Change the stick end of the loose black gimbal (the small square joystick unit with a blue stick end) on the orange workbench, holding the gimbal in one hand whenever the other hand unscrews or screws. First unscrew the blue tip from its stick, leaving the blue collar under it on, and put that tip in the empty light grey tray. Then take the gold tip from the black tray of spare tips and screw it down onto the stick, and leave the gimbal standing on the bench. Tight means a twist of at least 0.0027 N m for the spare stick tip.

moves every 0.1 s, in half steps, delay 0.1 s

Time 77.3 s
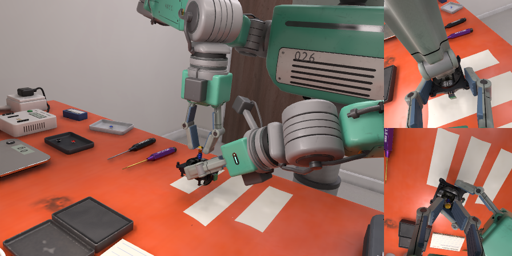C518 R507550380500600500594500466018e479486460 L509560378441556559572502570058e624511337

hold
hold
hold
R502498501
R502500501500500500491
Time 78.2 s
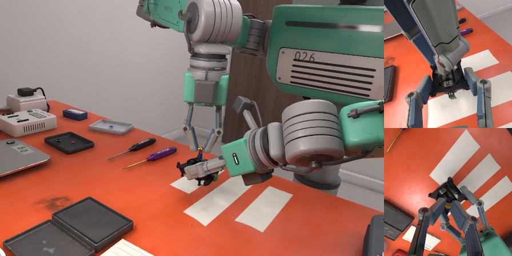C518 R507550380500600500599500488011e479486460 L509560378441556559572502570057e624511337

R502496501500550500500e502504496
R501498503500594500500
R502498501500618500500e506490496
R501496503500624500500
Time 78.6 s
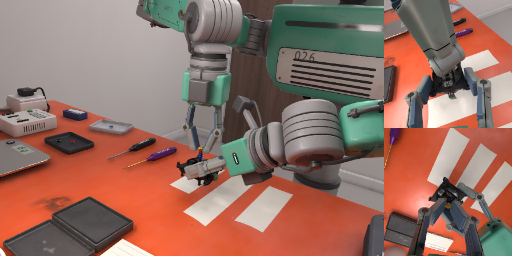C518 R507550380500600500584500446011e480485460 L509560378441556559572502570057e624511337

R502496501500624500500e507490494
R502496501499624502500
R501498503500624500500e507490494
R501496503500622500500
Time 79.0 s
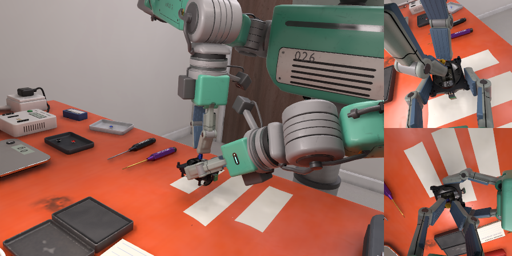C518 R507550380500600500510500400011e481481460 L509560378441556559572502570057e624511337

R501496503500624500500e509488495
R502496501500624500500
R502498501500624500500e510488493
R502496501500624500500
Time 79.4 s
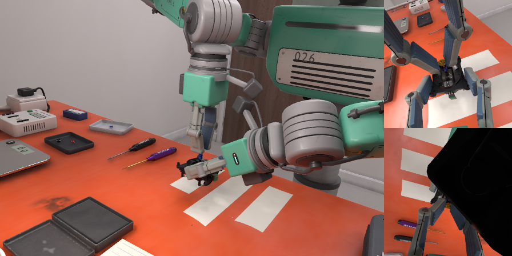C518 R507550380500600500429500430011e483477459 L509560378441556559572502570057e624511337

R501496503500622500500e511484494
R501496503500622500500
R501496503500624500500e514482493
R502496501500624500500
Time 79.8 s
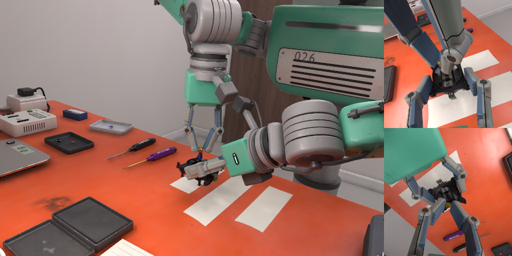C518 R507550380500600500401500512011e486472459 L509560378441555559572502570057e624511337

R502496501500624500500e515484492
R502496501500622500500
R501498503500624500500e519480491
R501496503499624502500
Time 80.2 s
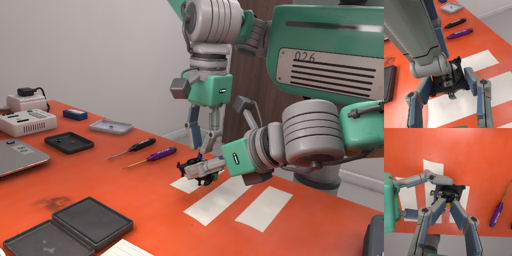C518 R507550380500600500447500585011e489466458 L509560378441555559572502570057e624511337

R501496503500624500500e525478489
R502496501500614500507
R501496503500572500500e513492491
R501496503500528500500
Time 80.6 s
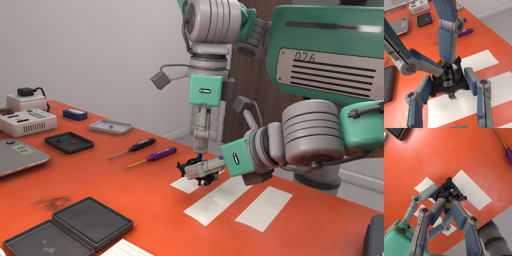C518 R507550380500600500528500596011e494461457 L509560378441556559572502570057e624511337

hold
hold
hold
R502496501499492502500
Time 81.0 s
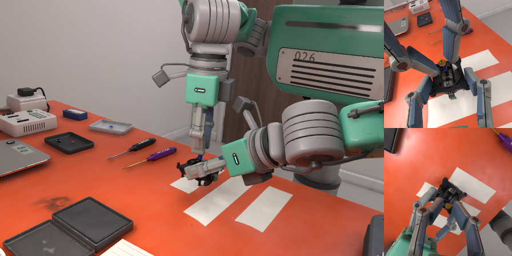C518 R507550380500600500533500595018e494461457 L509560378441556559572502570057e624511337

R502496501499450502500
R503498503500404500500e477532502
R501498503500382500500
R499498502500378500500e472540503
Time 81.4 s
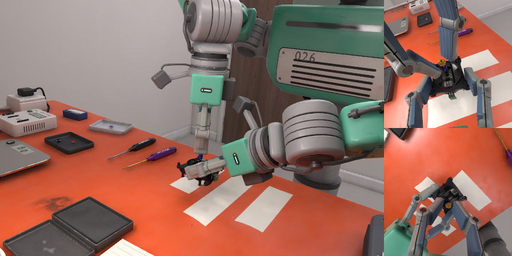C518 R507550380500600500488500599018e491465458 L510560378441556559572502570057e624511337

R502496501500376500500
R503498503500376500500e478536501
R501498503500376500500
R501498503500378500500e483536499
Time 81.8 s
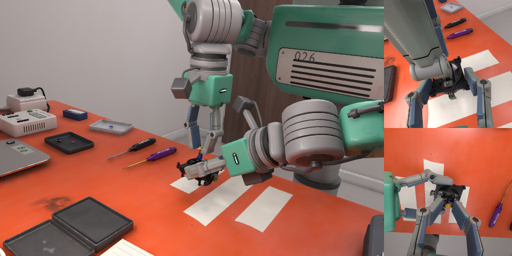C518 R507550380500600500415500552018e486471459 L509560378441556559572502570057e624511337

R502498501500376500500
R501498503500376500500e488530497
R502496501499376502500
R503498503499378502500e490528498
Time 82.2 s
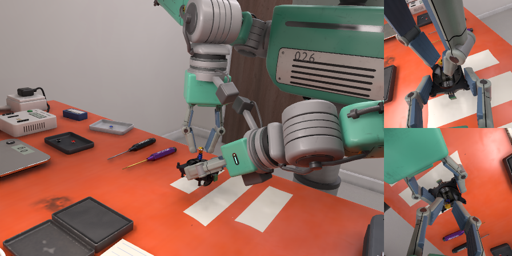C518 R507550380500600500406500467018e483476459 L509560378441556559572502570057e624511337

R502496501500376500500
R501498503500378500500e490532498
R502496501500378500500
R501498503500376500500e495524497
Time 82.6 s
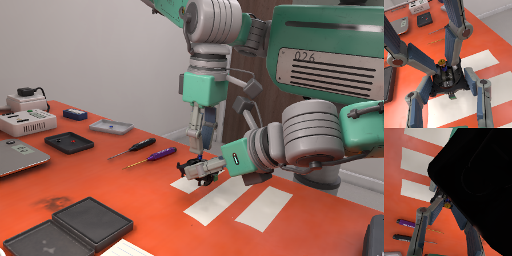C518 R507550380500600500467500406018e481481460 L509560378441556559572502570057e624511337

R502496501500376500500
R501498503499378502500e495524497
R502496501499378502500
R501498503500376500500e495524496
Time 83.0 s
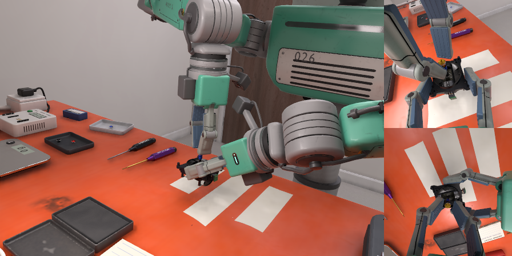C518 R507550380500600500553500415018e480484460 L509560378441556559572502570057e624511337

R503496503500376500500
R501498503500384500500e497520497
R502496501500426500500
R502498501500472500500
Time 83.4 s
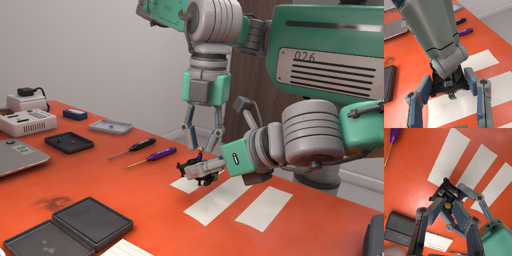C518 R507550380500600500598500483018e479487460 L509560378441556559572502570057e624511337

hold
hold
R503498503
R501498503500500500491
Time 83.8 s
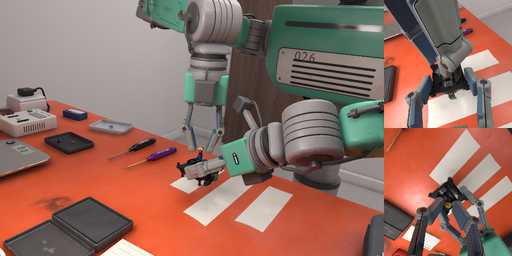C518 R507550380500600500599500488018e479487460 L509560378441556559572502570057e624511337

R501498503
hold
hold
R501496503500508500497
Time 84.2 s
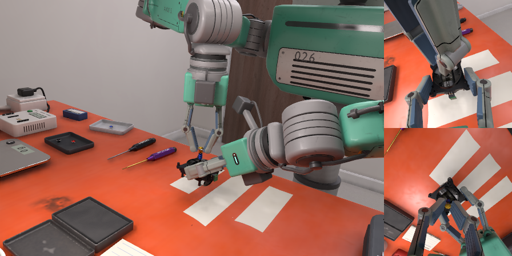C518 R507550380500600500599500488012e479487460 L509560378441556559572502570057e624511337

R501496503500550500500
R501496503500596500500e504496495
R501496503500618500500
R502498501500622500500e507490494
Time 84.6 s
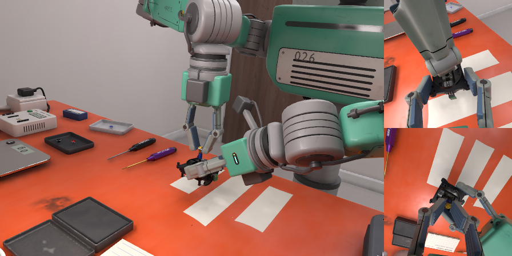C518 R507550380500600500577500436011e479485460 L509560378441556559572502570057e624511337

R502496501500624500500e507490494
R503498503500624500500
R501496503500624500500e507488494
R501496503500624500500
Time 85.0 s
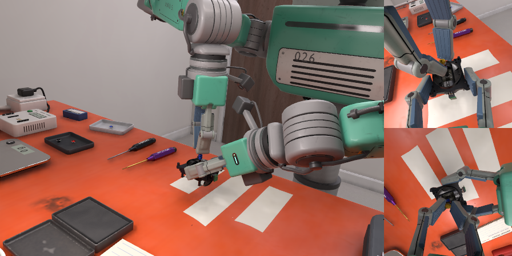C518 R507550380500600500498500400011e481481460 L509560378441556559572502570057e624511337

R502496501500622500500e510486493
R502498501500624500500e510488493
R501496503500624500500
R501496503500624500500e511482494
